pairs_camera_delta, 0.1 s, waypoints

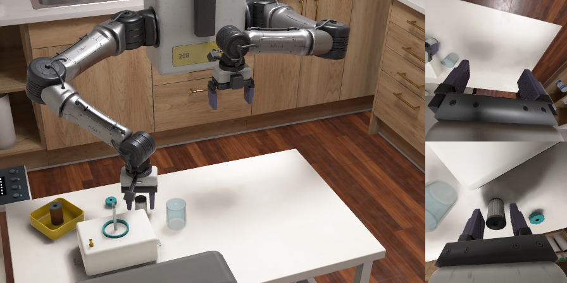R -196 166 1662, -1 85 52, -100 2 -5, 50. L 50 -115 1695, -1 85 53, 94 -17 30, 94. Camera 1064, 1 -85 -53

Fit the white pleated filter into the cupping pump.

R: position x=+0 y=+0 z=-1 rotation rx=+0.1 ry=+0.0 rz=+0.2 grip=-24
